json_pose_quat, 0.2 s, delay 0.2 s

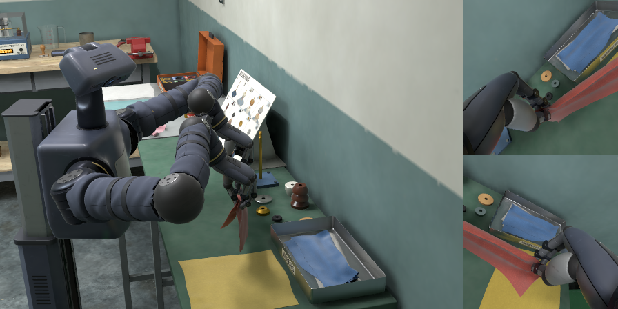R 427 -89 181, -1 3 -100, 100 1 -1, 0, tips 17 40 124, 24 52 126, 6 52 126, -10 43 56, -22 42 51. L 419 115 179, -2 -3 -100, -100 -2 2, 0, tips 17 -36 125, 24 -50 126, 6 -50 125, -10 -43 56, -22 -42 51. Base. Camera 467 -1411 843, -4 93 -37, 100 4 -2
{"right": {"position": [0.427, -0.089, 0.181], "rotation": [0.017, -0.703, -0.711, -0.008], "gripper": 0.000, "thumb": [0.017, 0.040, 0.124], "index": [0.024, 0.052, 0.126], "middle": [0.006, 0.052, 0.126], "ring": [-0.010, 0.043, 0.056], "little": [-0.022, 0.042, 0.051]}, "left": {"position": [0.419, 0.115, 0.179], "rotation": [0.019, 0.712, -0.701, 0.003], "gripper": 0.000, "thumb": [0.017, -0.036, 0.125], "index": [0.024, -0.050, 0.126], "middle": [0.006, -0.050, 0.125], "ring": [-0.010, -0.043, 0.056], "little": [-0.022, -0.042, 0.051]}, "base": [0.000, 0.000, 0.000]}

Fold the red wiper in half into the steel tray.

{"right": {"position": [0.425, -0.088, 0.181], "rotation": [0.015, -0.703, -0.711, -0.008], "thumb": [0.021, 0.081, 0.099], "index": [0.018, 0.030, 0.114], "middle": [0.004, 0.031, 0.111], "little": [-0.021, 0.041, 0.051]}, "left": {"position": [0.416, 0.117, 0.181], "rotation": [0.018, 0.712, -0.701, 0.005], "thumb": [0.022, -0.081, 0.098], "index": [0.016, -0.027, 0.113], "middle": [0.004, -0.031, 0.112], "little": [-0.021, -0.042, 0.051]}, "base": [0.006, 0.000, -0.010]}
